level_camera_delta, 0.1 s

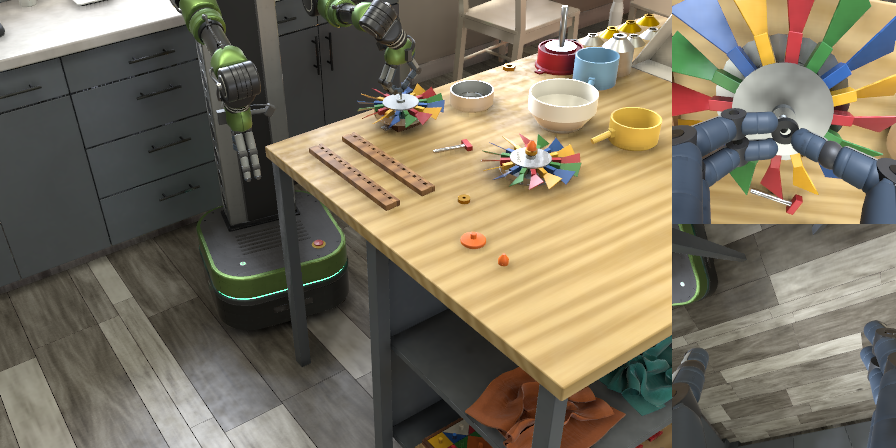R -265 880 1570, 0 100 0, 34 0 -94, 126, tips 0 -75 146, 12 74 147, -12 74 147. L 125 912 1963, 0 100 2, 82 -1 58, 9, tips 0 14 128, 12 -13 131, -12 -11 130. Base. Camera 1810, -3 56 82, 100 6 0

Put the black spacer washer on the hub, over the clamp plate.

R500500500 L500504500500500500491t500491495i500508496m500506496 B500500500
